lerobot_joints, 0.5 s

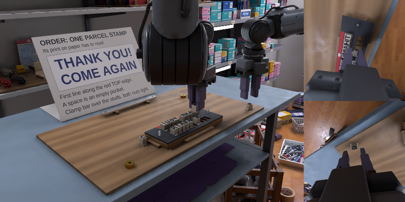R joints -37 4 15 120 -64 -76 -105, 176 -280 865, 0 0 -100, 37 93 0, 32. L joints -3 4 -46 100 -62 -87 20, 222 -51 881, 4 -10 -99, -100 -2 -4, 15. Torso joints 595. Base. Camera -245 574 1177, 68 -65 -34, -70 -72 -3
{"right_j1.pos": -37.4, "right_j2.pos": 4.2, "right_j3.pos": 15.4, "right_j4.pos": 119.8, "right_j5.pos": -64.3, "right_j6.pos": -76.3, "right_j7.pos": -104.8, "right_grip.pos": 34, "left_j1.pos": -3.2, "left_j2.pos": 4.5, "left_j3.pos": -46.4, "left_j4.pos": 99.7, "left_j5.pos": -62.2, "left_j6.pos": -86.7, "left_j7.pos": 19.7, "left_grip.pos": 16, "t1.pos": 594.7, "forward.pos": 0.0, "left.pos": 0.0, "turn_left.pos": 0.0}

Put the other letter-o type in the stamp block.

{"right_j1.pos": -37.3, "right_j2.pos": 4.2, "right_j3.pos": 15.4, "right_j4.pos": 119.8, "right_j5.pos": -64.3, "right_j6.pos": -76.3, "right_j7.pos": -104.7, "right_grip.pos": 34, "left_j1.pos": -1.2, "left_j2.pos": 5.9, "left_j3.pos": -51.5, "left_j4.pos": 99.2, "left_j5.pos": -60.4, "left_j6.pos": -85.0, "left_j7.pos": 21.3, "left_grip.pos": 0, "t1.pos": 594.7, "forward.pos": 0.0, "left.pos": 0.0, "turn_left.pos": 0.0}
